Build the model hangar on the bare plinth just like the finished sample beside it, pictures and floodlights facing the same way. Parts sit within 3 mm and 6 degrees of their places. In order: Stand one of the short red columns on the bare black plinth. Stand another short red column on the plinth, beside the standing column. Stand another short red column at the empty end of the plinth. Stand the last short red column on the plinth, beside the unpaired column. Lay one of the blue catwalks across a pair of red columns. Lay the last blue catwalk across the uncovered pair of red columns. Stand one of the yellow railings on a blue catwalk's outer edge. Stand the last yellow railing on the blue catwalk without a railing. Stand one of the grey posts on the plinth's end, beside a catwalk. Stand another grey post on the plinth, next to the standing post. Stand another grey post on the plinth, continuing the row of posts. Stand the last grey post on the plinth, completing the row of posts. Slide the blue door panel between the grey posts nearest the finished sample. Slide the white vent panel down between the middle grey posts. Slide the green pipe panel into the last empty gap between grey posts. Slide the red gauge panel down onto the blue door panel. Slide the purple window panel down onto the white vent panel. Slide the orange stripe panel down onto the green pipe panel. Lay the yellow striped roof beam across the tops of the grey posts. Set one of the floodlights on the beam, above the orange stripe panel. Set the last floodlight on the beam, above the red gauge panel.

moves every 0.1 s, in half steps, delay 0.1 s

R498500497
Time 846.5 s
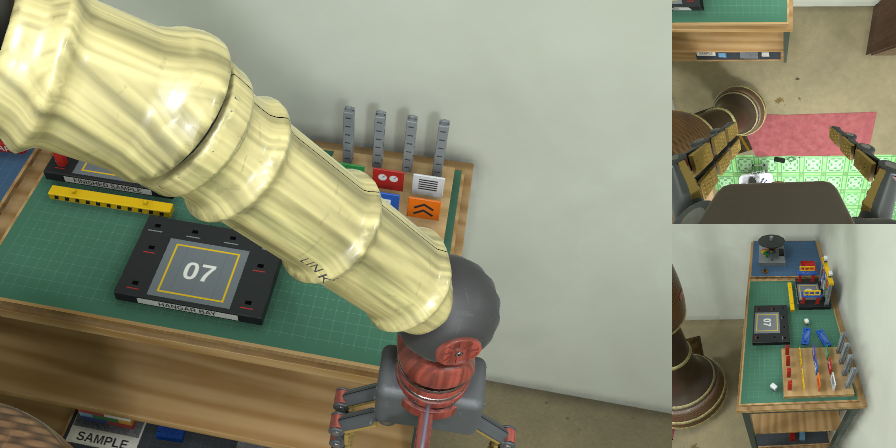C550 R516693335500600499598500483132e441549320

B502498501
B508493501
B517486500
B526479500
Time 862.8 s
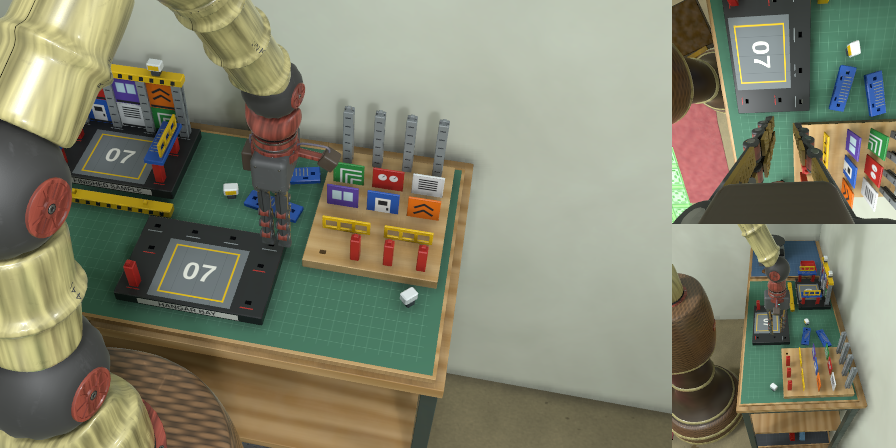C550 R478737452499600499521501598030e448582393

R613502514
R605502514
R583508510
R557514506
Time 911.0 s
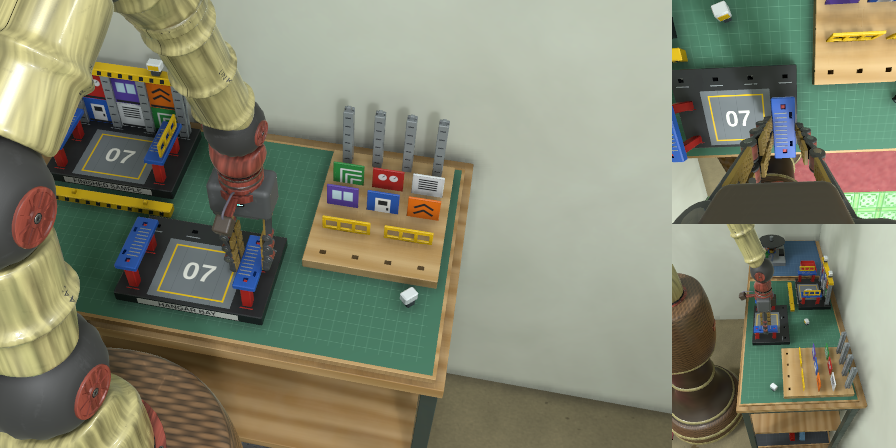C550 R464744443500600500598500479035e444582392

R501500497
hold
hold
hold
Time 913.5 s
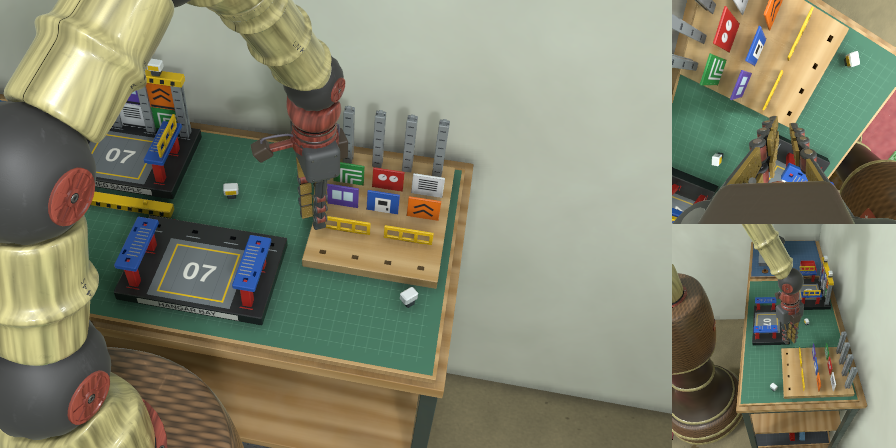C550 R490741462500600501527501404018e456588399

R532512522503538501500
R532512522503538501500
R532512522502538499500
R529514519502538499500
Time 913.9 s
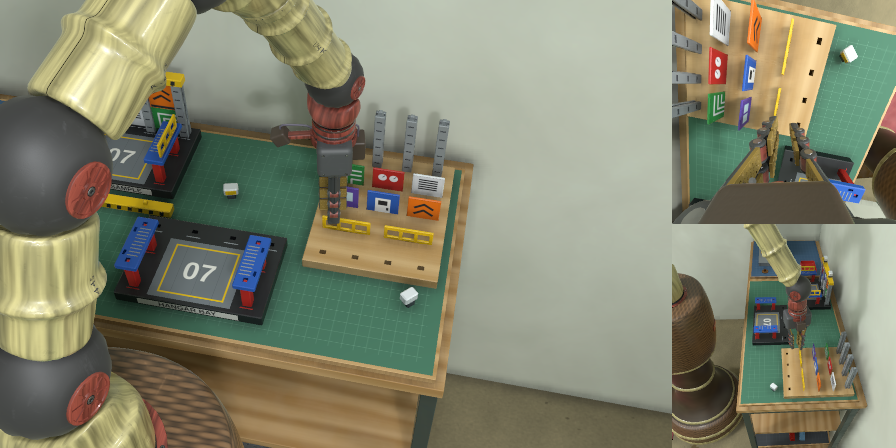C550 R497743467500600503500503400018e460592403

R523516516502530499500
R517518511503522501500
R508516504
R503510501500504500500
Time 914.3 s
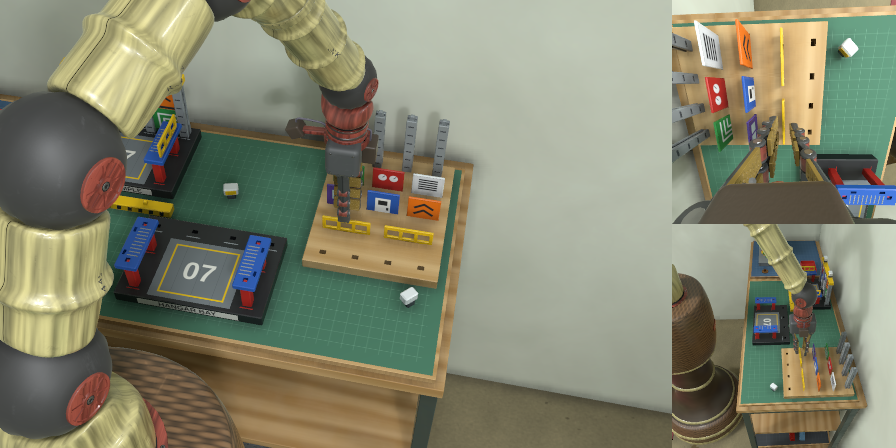C550 R502747471500600503480503402018e463596406

R499504498
hold
R498500497502500499500
hold
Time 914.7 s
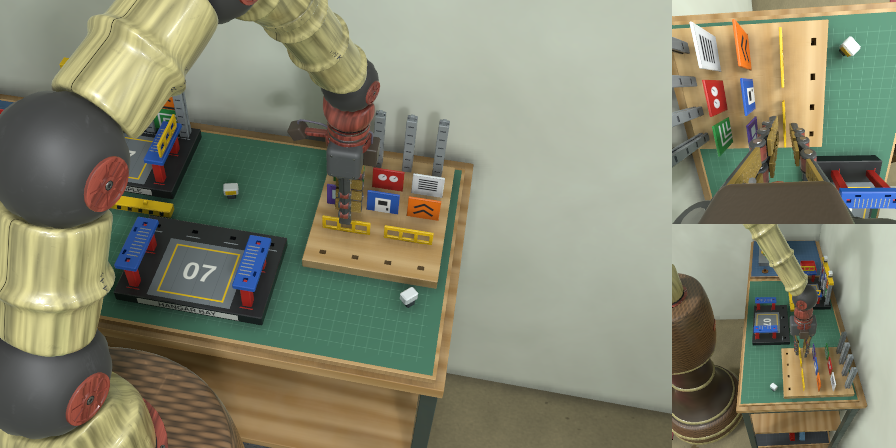C550 R502748471501600503479503402018e464598407

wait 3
R497498499
hold
R496498498
hold
hold
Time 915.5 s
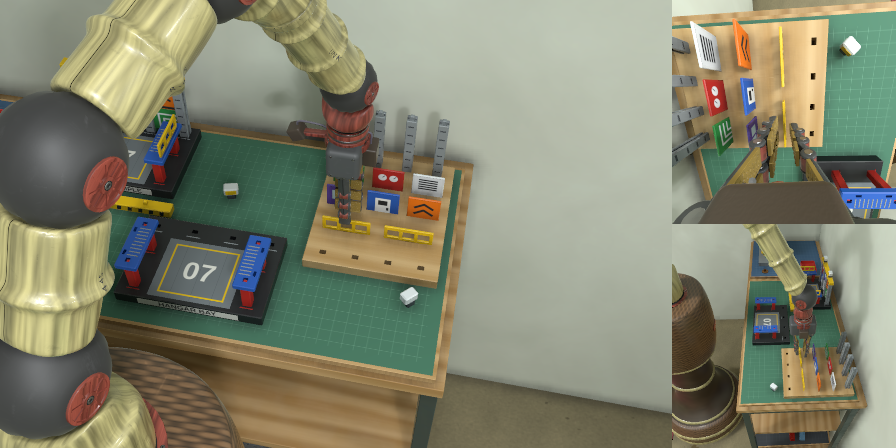C550 R502748471501600503479503402018e464597407

hold
R499514498
R499530498
R498540497
R499534498
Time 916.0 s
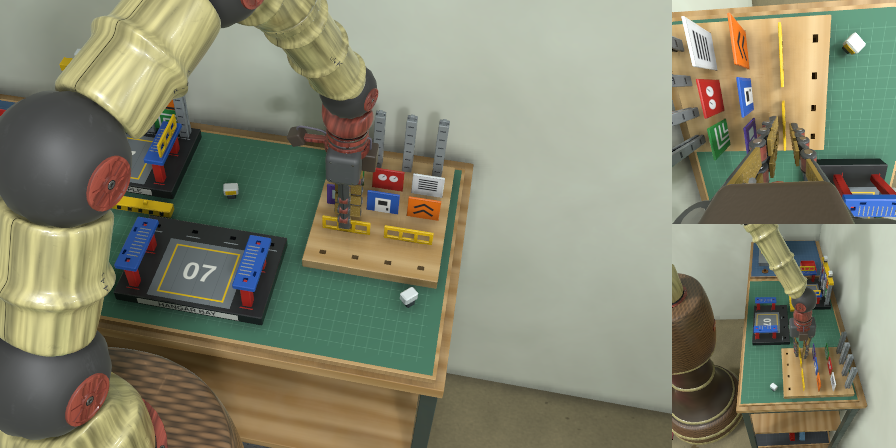C550 R502752471501600503479503402018e465599408

R498522497
hold
hold
R498498497500500500482
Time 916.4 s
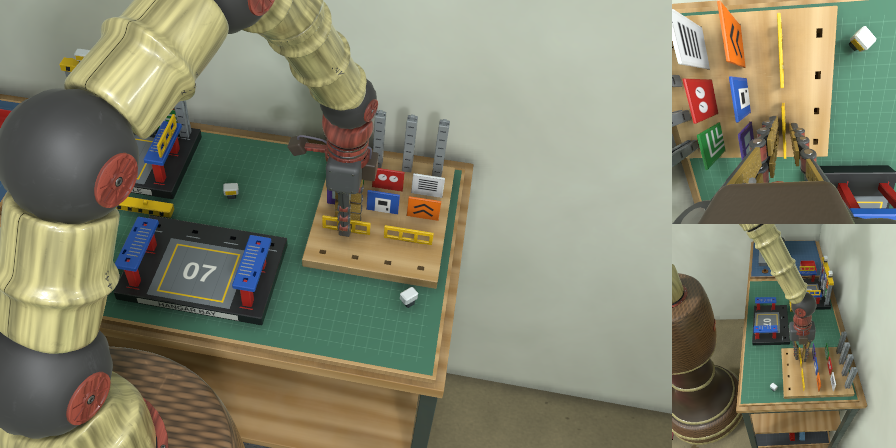C550 R502756471501600503479503402018e466603410

hold
hold
R499498498
hold
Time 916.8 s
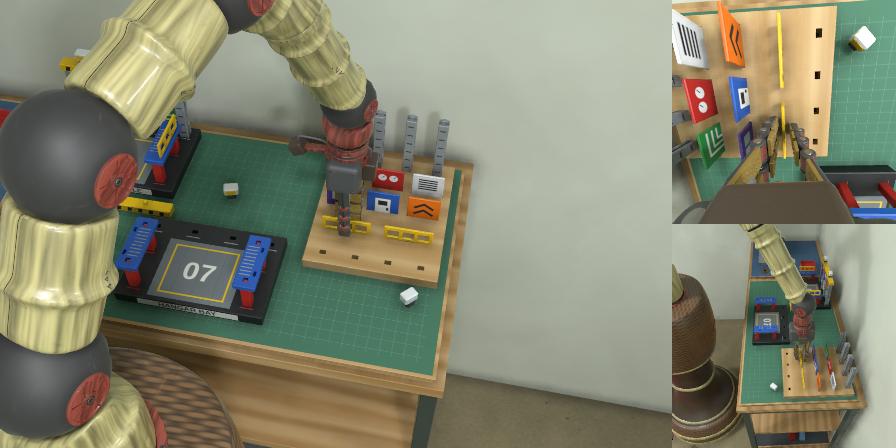C550 R502756471501600503479503402015e466603410

hold
hold
hold
hold
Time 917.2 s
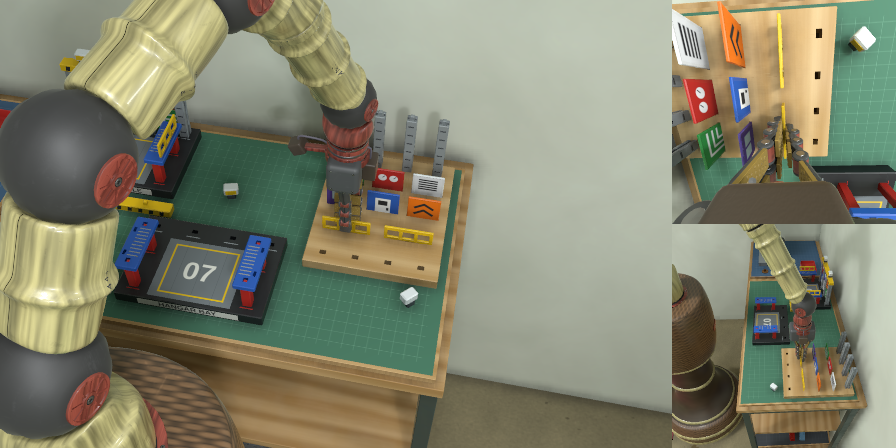C550 R502756471501600503479503402003e466603410

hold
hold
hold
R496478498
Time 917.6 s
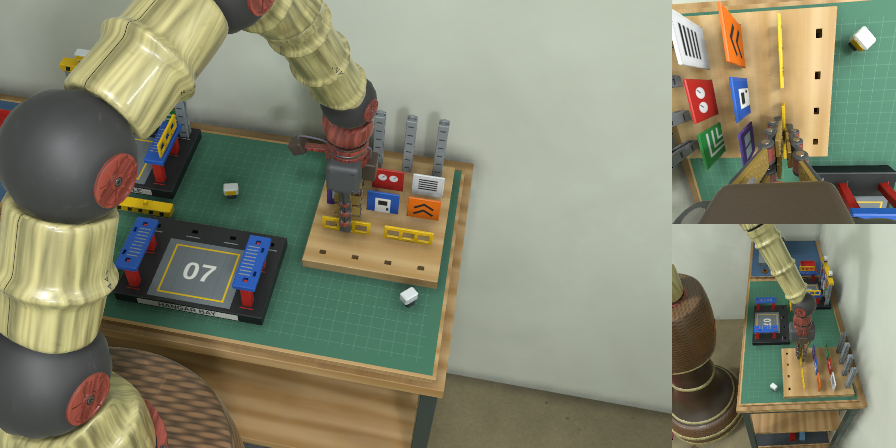C550 R502756471501600503479503402002e466603410

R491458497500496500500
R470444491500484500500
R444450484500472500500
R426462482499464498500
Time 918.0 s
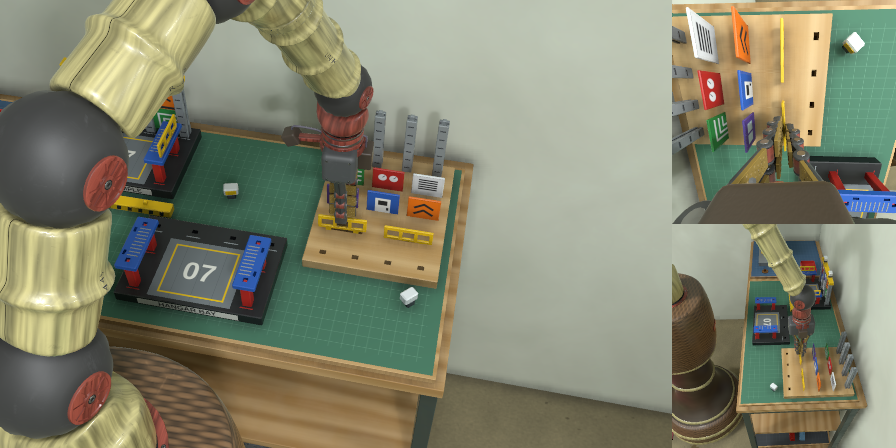C550 R498748470501600504486504401005e463598407

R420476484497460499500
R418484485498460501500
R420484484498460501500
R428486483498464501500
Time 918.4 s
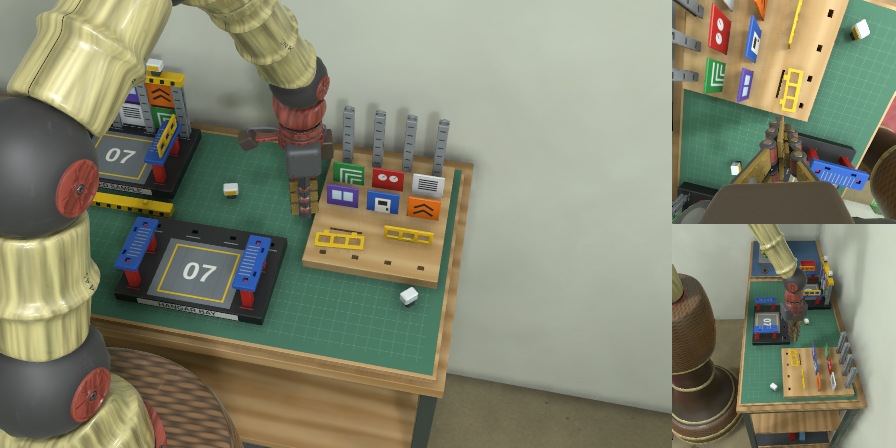C550 R482744467501600503513503401000e454591404

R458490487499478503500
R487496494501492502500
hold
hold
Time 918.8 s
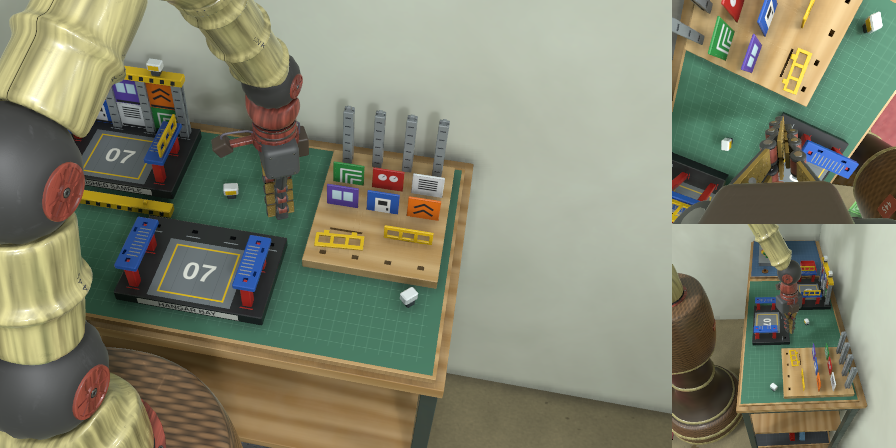C550 R475742465500600503527503404000e449588401

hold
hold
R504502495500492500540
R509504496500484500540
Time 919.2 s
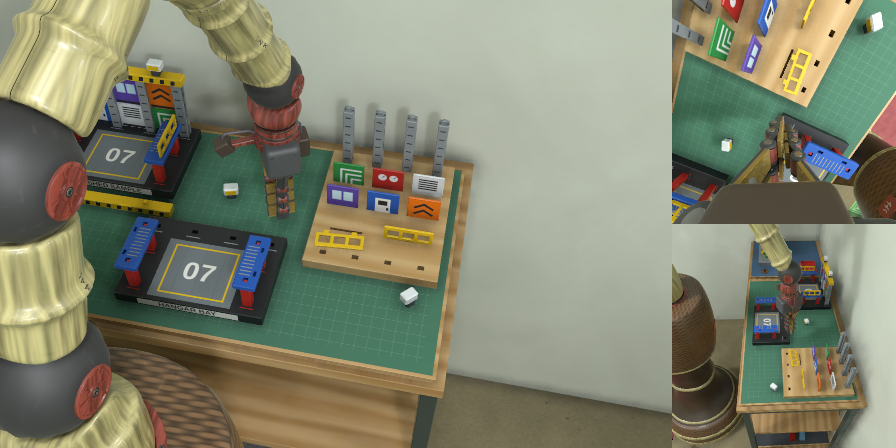C550 R475742466500600503527503404000e449588401

R518508495499474498540
R523508495499466498540
R526510492499462498540
R527510494500460500540
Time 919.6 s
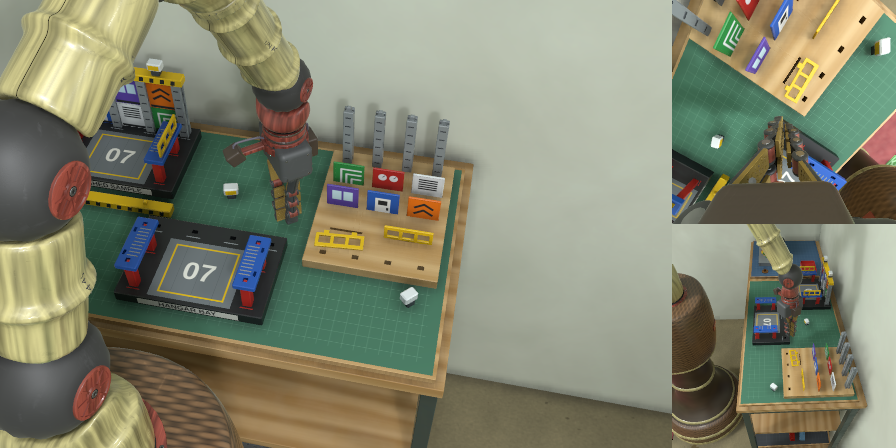C550 R479744465500600502545502411005e451589402

R527510494500460500540
R527510494499460498540
R527512494499462498540
R527512494499462498540
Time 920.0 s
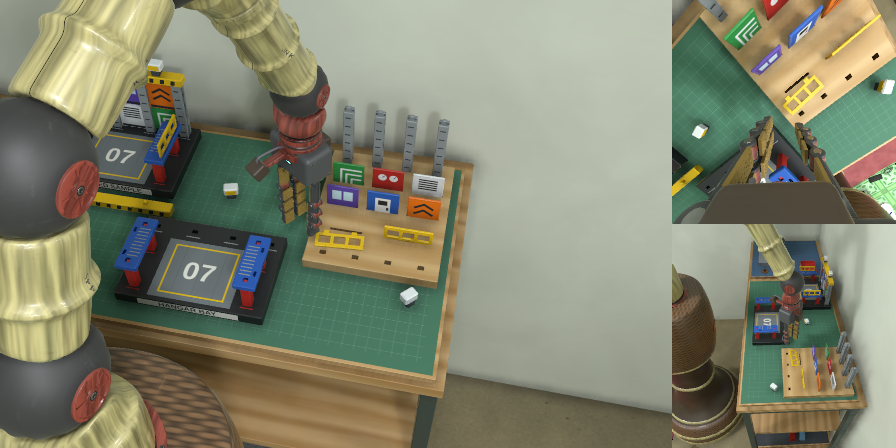C550 R484746464500600501568501427040e454591403

R527510494502460499540
R526510495502460499540
R524510493499462498535
R526510492499462498500
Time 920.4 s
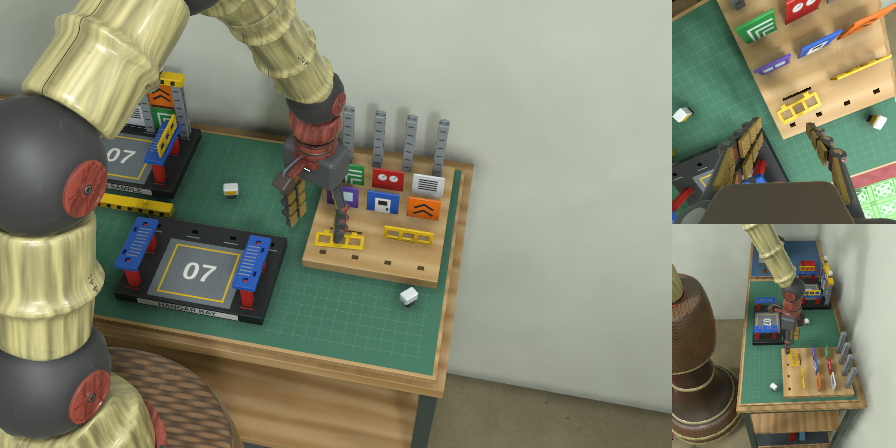C550 R490749464500600501585501448076e458593404

R527510494499460498500
R526510495500460500500
R523512495500464500500
R520512494500470500500
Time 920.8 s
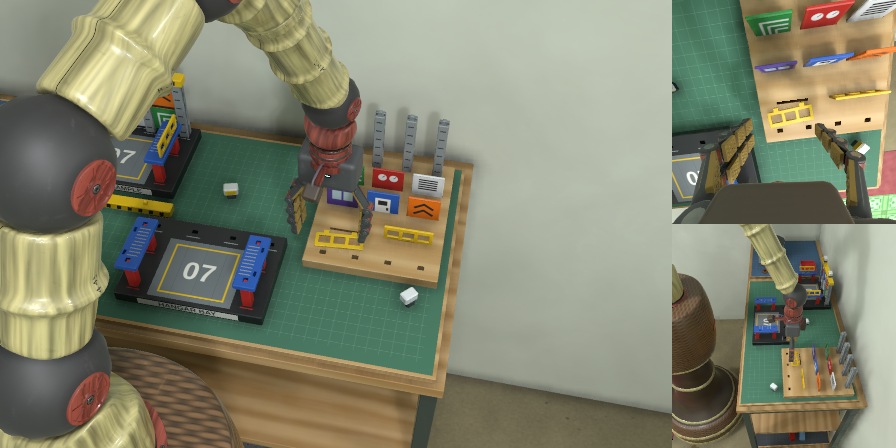C550 R495751463500600500596500474097e462596405

R514514496499480498500
R508514497499486498500
R502514496
R501510497
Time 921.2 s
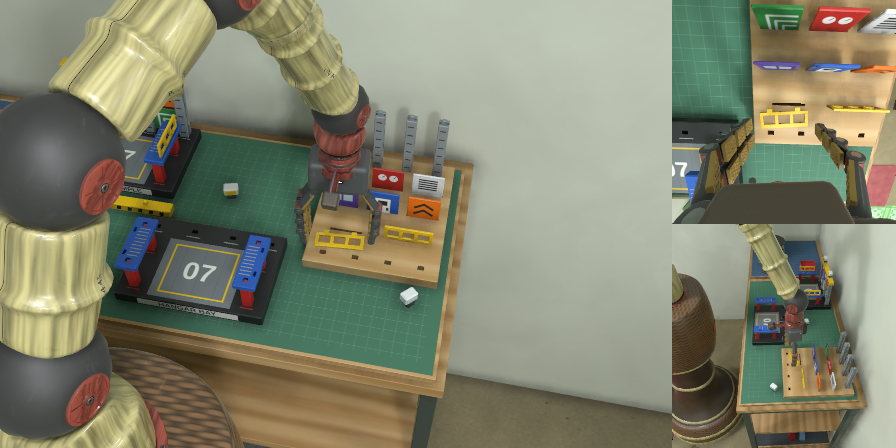C550 R498754462500600500599500488097e464598406

hold
hold
hold
R497506499
R497514499502500499500
